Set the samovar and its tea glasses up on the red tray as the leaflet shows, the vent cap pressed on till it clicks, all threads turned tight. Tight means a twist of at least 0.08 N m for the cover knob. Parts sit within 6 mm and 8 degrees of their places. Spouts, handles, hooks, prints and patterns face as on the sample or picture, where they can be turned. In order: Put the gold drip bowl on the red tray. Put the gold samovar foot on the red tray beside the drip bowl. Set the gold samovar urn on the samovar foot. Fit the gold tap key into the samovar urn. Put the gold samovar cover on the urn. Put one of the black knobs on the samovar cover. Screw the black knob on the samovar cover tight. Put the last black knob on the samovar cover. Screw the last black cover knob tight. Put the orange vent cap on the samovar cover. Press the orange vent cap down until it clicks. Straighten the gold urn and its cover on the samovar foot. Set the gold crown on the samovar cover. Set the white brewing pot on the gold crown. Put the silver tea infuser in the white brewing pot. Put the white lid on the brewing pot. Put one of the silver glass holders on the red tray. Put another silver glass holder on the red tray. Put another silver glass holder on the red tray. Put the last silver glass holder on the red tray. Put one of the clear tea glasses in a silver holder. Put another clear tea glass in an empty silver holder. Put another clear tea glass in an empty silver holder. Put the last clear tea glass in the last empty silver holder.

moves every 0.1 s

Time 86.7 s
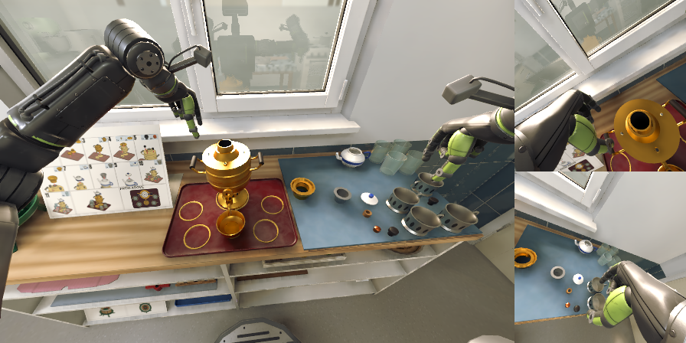C543 R594564322499600500538500593038t515510624i515584625m506543574r490540566l478539560e632554253 L456562361515599500514498401038t515490625i515416625m506457574r491460566l478461559e400549291 E494542

R527495489
R513497493
R503498497
hold
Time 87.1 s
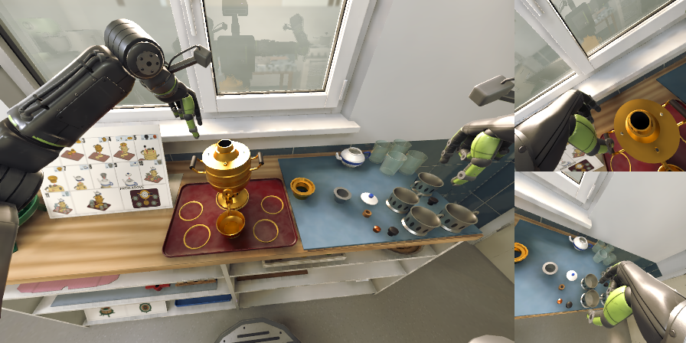C543 R600563320500600500538500593038t515510624i515584625m506543574r490540566l478539560e632556248 L456562361515599500514498401038t515490625i515416625m506457574r491460566l478461559e400549291 E494542

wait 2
R499499499
R498499499
hold
R498498499 L498499499
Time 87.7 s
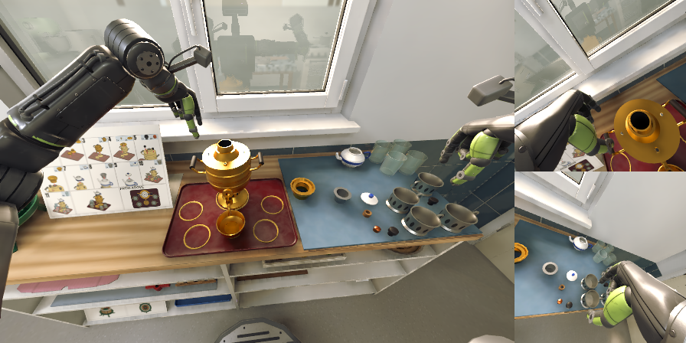C543 R600563320500600500538500593038t515510624i515584625m506543574r490540566l478539560e632556249 L456562361514599500514498401038t515490625i515416625m506457574r491460566l478461559e400549291 E494542

hold
hold
hold
Lt500503501i501497501m500500505
Lt500509501i503489501m499499521
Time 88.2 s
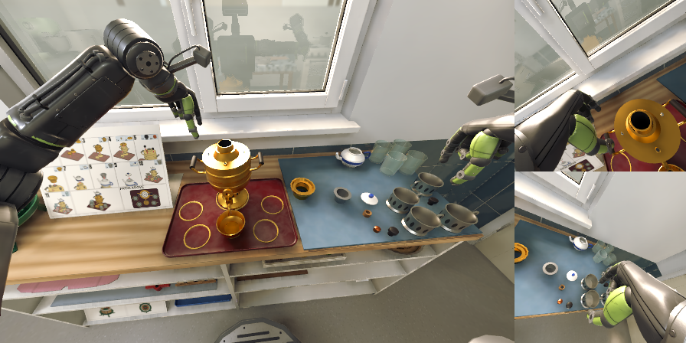C543 R600563320500600500538500593038t515510624i515584625m506543574r490540566l478539560e632556249 L456562361515599500514498401041t515492625i516414626m506457578r491460566l478461559e400549291 E494542

Lt500517500i505486501m498471544
Lt500518498i506483498m500445543
Lt500513498i506489498m501448526
Lm502466506
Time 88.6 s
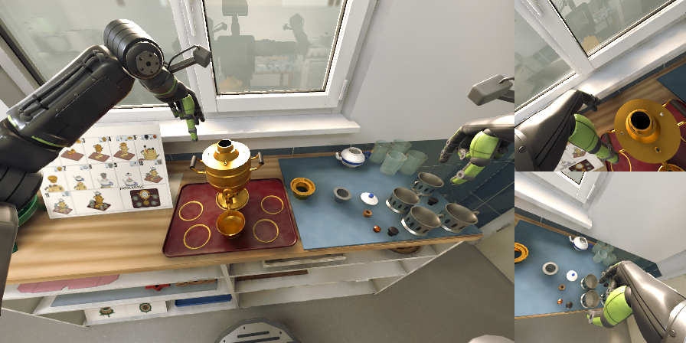C543 R600563320500600500538500593038t515510624i515584625m506543574r490540566l478539560e632556249 L456562361515599500514498401092t515510624i522396625m505409626r491460566l478461559e400549291 E494542

Lm501484499
Lm500492499
hold
B500498500
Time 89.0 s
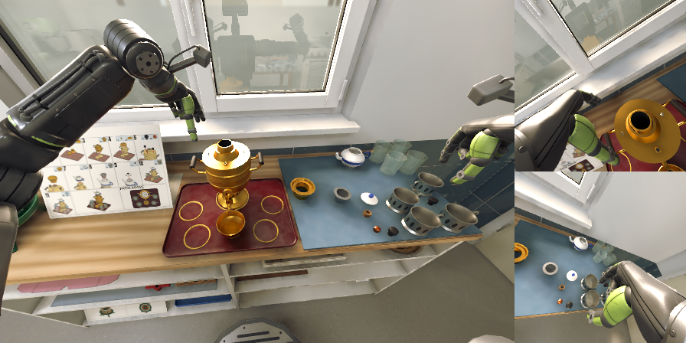C543 R600563320500600500538500593038t515510624i515584625m506543574r490540566l478539560e632556249 L456562361515599500514498401096t515512623i524394624m506393625r491460566l478461559e400549291 E494542

B499494500
B499489500
B498485500
B498480500
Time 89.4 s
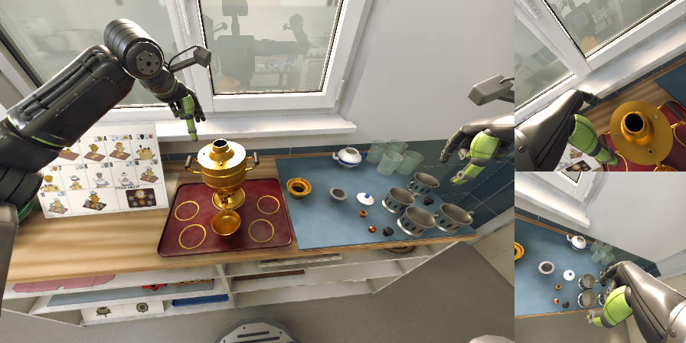C543 R600563320500600500538500593038t515510624i515584625m506543574r490540566l478539560e632556249 L456562361515599500514498401096t515512623i524394624m506393625r491460566l478461559e399549291 E494542

B497475500
B496470499
B496466499
B496462499
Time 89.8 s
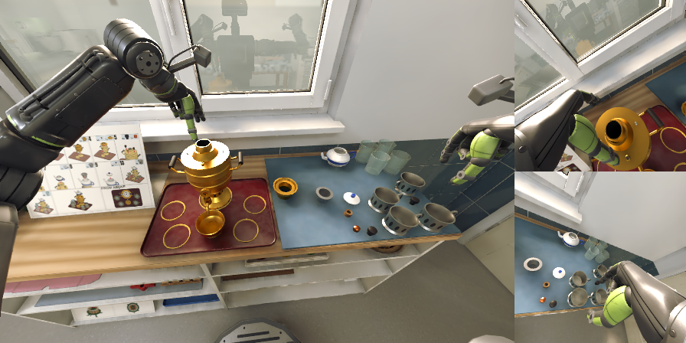C543 R600563320500600500538500593038t515510624i515584625m506543574r490540566l478539560e631556249 L456562361515599500514498401096t515512623i524394624m506393625r491460566l478461559e398549291 E494542

B495458500
B494454500
B494451500
B494448499
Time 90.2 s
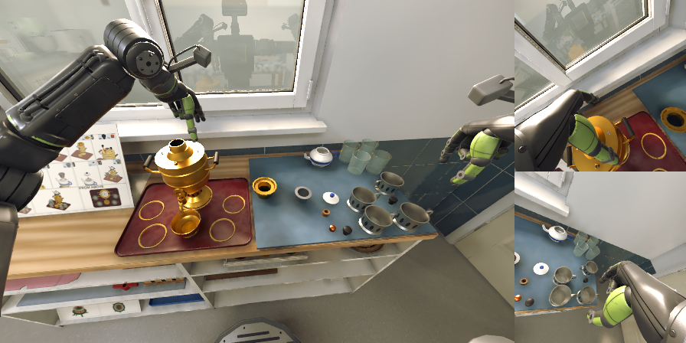C543 R600563320500600500538500593038t515510624i515584625m506543574r490540566l478539560e630556249 L456562361515599500514498401096t515512623i524394624m506393625r491460566l478461559e397549291 E494542

B494445499
B493442499
B493440500
B493438500
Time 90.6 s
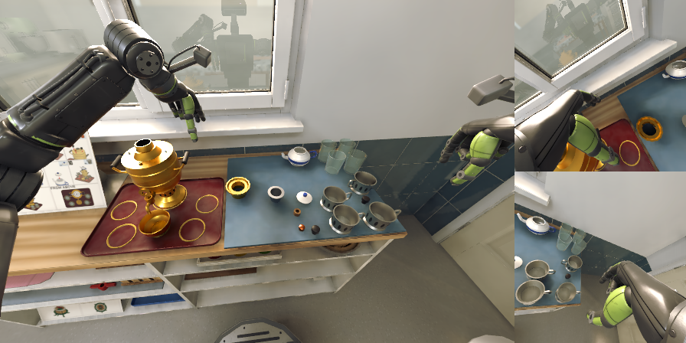C543 R600563320500600500538500593038t515510624i515584625m506543574r490540566l478539560e629556249 L456562361515599500514498401096t515512623i524394624m506393625r491460566l478461559e397549291 E494542

B493436499
B492434499
B492433499
B492433500
